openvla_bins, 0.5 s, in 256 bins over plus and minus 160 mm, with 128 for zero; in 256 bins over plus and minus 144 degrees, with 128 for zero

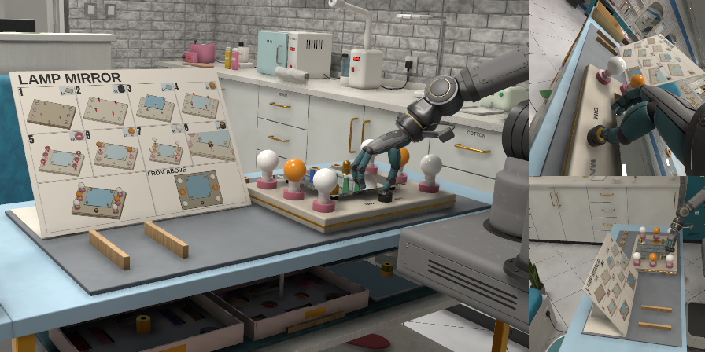R 214 16 1295, -15 96 23, -98 -13 -13, 35, tips 12 15 104, 20 63 105, 5 63 105. Base. Camera 1234, 4 -97 -24

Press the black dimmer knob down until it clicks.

130 71 122 128 135 129 198 128 117 128 128 138 128 128 138 128 128 128 128
